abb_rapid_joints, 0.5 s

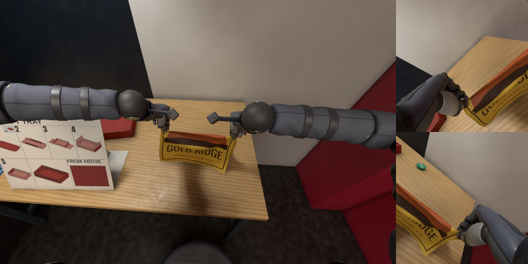R joints 83 44 -91 124 45 -84 86, 502 -129 995, 2 0 -100, 100 -6 2, 0, tips 13 39 125, 18 52 126, 2 48 126, -12 47 122, -27 49 109. L joints 103 43 -114 115 54 -55 73, 541 124 994, 2 -1 -100, -97 25 -2, 0, tips 15 -38 124, 20 -49 125, 3 -45 125, -13 -47 122, -28 -49 109. Torso joints 731. Base. Head 0 49. Camera 128 0 1440, 66 0 -75, 0 -100 0
T_ROB_R: MoveAbsJ [83.1,44.0,-90.8,123.9,44.7,-84.3,85.8], vmax, fine, tool0;
T_ROB_R: g_MoveTo 0.0;
T_ROB_R: Set_thumb [12.8,39.3,124.9];
T_ROB_R: Set_index [17.8,51.7,125.7];
T_ROB_R: Set_middle [1.8,48.4,126.0];
T_ROB_R: Set_ring [-12.3,47.0,121.7];
T_ROB_R: Set_little [-27.1,48.8,108.7];
T_ROB_L: MoveAbsJ [102.7,43.2,-113.9,115.4,53.6,-55.1,73.3], vmax, fine, tool0;
T_ROB_L: g_MoveTo 0.0;
T_ROB_L: Set_thumb [15.1,-37.6,124.4];
T_ROB_L: Set_index [20.1,-49.5,125.3];
T_ROB_L: Set_middle [2.8,-45.2,124.7];
T_ROB_L: Set_ring [-12.9,-47.2,121.7];
T_ROB_L: Set_little [-27.9,-48.6,109.4];
Set_torso [731.1];
Set_base [0.0,0.0,0.0];
Set_head [-0.1,48.8];

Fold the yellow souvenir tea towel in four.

T_ROB_R: MoveAbsJ [88.4,44.4,-86.8,125.7,52.5,-88.5,84.3], vmax, fine, tool0;
T_ROB_R: Set_thumb [18.4,70.7,110.6];
T_ROB_R: Set_index [19.6,34.9,118.6];
T_ROB_R: Set_middle [4.6,39.1,120.7];
T_ROB_R: Set_ring [-12.3,47.5,121.7];
T_ROB_R: Set_little [-27.2,48.9,108.7];
T_ROB_L: MoveAbsJ [108.8,44.4,-111.4,116.5,62.9,-57.5,67.7], vmax, fine, tool0;
T_ROB_L: Set_thumb [18.3,-66.5,111.1];
T_ROB_L: Set_index [19.4,-33.0,118.1];
T_ROB_L: Set_middle [4.7,-38.8,121.2];
T_ROB_L: Set_little [-27.8,-48.6,109.4];
Set_torso [731.9];
Set_head [-0.1,49.0];
